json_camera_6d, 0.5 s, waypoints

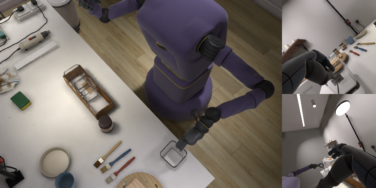R -237 -460 1328, 89 45 2, -26 55 -79, 83, tips 17 -11 104, 26 92 107, 7 92 107. L 181 239 1168, -37 74 56, 60 -28 75, 0, tips 17 -34 105, 26 -48 107, 7 -48 107. Camera 1249, -1 -48 -87
{"right": {"position": [-0.237, -0.460, 1.328], "rotation": [0.370, -0.699, -0.612, -0.265, 0.552, -0.791], "gripper": 0.083, "thumb": [0.017, -0.011, 0.104], "index": [0.026, 0.092, 0.107], "middle": [0.007, 0.092, 0.107]}, "left": {"position": [0.181, 0.239, 1.168], "rotation": [-0.712, -0.614, 0.342, 0.599, -0.275, 0.752], "gripper": 0.000, "thumb": [0.017, -0.034, 0.105], "index": [0.026, -0.048, 0.107], "middle": [0.007, -0.048, 0.107]}}

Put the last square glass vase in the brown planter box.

{"right": {"position": [-0.237, -0.461, 1.328], "rotation": [0.371, -0.700, -0.611, -0.265, 0.551, -0.792], "gripper": 0.083, "thumb": [0.017, -0.011, 0.104], "index": [0.026, 0.092, 0.107], "middle": [0.007, 0.092, 0.107]}, "left": {"position": [0.160, 0.183, 1.108], "rotation": [-0.707, -0.616, 0.348, 0.604, -0.269, 0.750], "gripper": 0.000, "thumb": [0.021, -0.063, 0.090], "index": [0.026, -0.027, 0.094], "middle": [0.007, -0.036, 0.101]}}
